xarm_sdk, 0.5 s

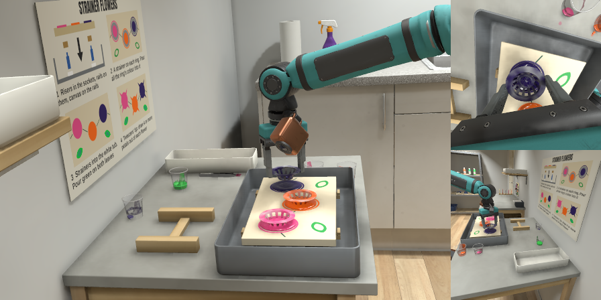R 536 -233 98, 0 0 -100, -94 -34 0, 74. Camera 543 1062 550, 10 -95 -29, -99 -8 -8
arm.set_servo_cartesian([536.1, -232.5, 98.2, -179.8, 0.2, -70.1])
arm.set_gripper_position(571)

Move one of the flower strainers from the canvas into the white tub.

arm.set_servo_cartesian([596.5, -318.8, 107.3, -179.9, 0.5, -84.9])
arm.set_gripper_position(525)
